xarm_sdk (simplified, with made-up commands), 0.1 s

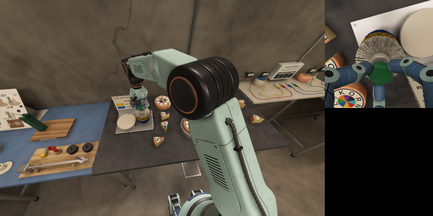R 509 256 160, 0 0 -100, 71 71 0, 28, tips 0 -19 146, 21 11 145, -20 12 145. Base. Camera 50 198 629, 67 -10 -73, -15 -99 0
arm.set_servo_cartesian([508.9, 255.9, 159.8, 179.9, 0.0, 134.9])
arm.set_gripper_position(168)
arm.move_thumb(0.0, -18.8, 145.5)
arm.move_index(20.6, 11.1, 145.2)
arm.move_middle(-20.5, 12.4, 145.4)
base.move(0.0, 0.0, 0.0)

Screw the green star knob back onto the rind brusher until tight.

arm.set_servo_cartesian([509.3, 257.9, 158.8, 179.9, 0.0, 107.0])
arm.set_gripper_position(80)
arm.move_thumb(0.0, 6.8, 130.8)
arm.move_index(-12.5, -3.8, 123.2)
arm.move_middle(12.8, -5.4, 121.6)
base.move(0.0, -0.1, 0.0)
